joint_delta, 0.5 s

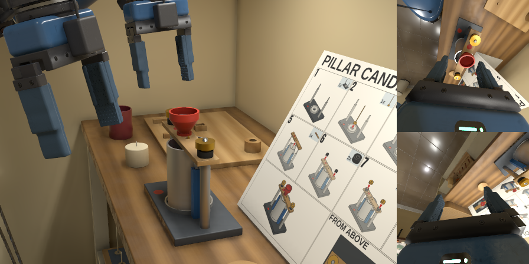R joints 23 -14 139 0 -110 7, 343 -327 1082, 23 -9 -97, 49 87 3, 94. L joints -34 15 106 3 -111 -35, 452 -50 1076, 11 -13 -99, 94 34 6, 68. Torso joints 845. Base. Camera 395 -861 1254, 13 94 -32, 99 -14 0

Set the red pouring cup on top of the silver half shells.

L503435626506499500513 B500500500
